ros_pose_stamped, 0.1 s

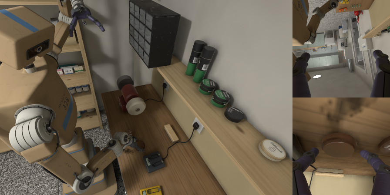R 453 -186 27, 54 12 -83, -22 98 0, 85, tips 0 -55 146, 0 47 147. L 271 115 701, 8 -86 -50, 99 4 9, 126, tips 0 75 146, 0 -74 147. Camera 246 -656 958, 32 66 -68, 92 -38 7
right_pose: {position: {x: 0.4534, y: -0.1858, z: 0.0272}, orientation: {x: -0.105, y: 0.951, z: 0.031, w: 0.288}}
right_gripper: {position: 0.0853}
right_thumb: {thumb_x: 0.0000, thumb_y: -0.0551, thumb_z: 0.1460}
right_index: {index_x: 0.0000, index_y: 0.0468, index_z: 0.1467}
left_pose: {position: {x: 0.2711, y: 0.1155, z: 0.7014}, orientation: {x: 0.617, y: 0.606, z: -0.318, w: 0.389}}
left_gripper: {position: 0.1261}
left_thumb: {thumb_x: 0.0000, thumb_y: 0.0746, thumb_z: 0.1460}
left_index: {index_x: 0.0000, index_y: -0.0741, index_z: 0.1465}

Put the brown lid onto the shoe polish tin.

right_pose: {position: {x: 0.4503, y: -0.1767, z: 0.0498}, orientation: {x: -0.147, y: 0.949, z: 0.027, w: 0.279}}
right_gripper: {position: 0.1033}
right_thumb: {thumb_x: 0.0000, thumb_y: -0.0591, thumb_z: 0.1460}
right_index: {index_x: 0.0000, index_y: 0.0597, index_z: 0.1462}
left_pose: {position: {x: 0.2708, y: 0.1156, z: 0.7014}, orientation: {x: 0.617, y: 0.606, z: -0.317, w: 0.389}}
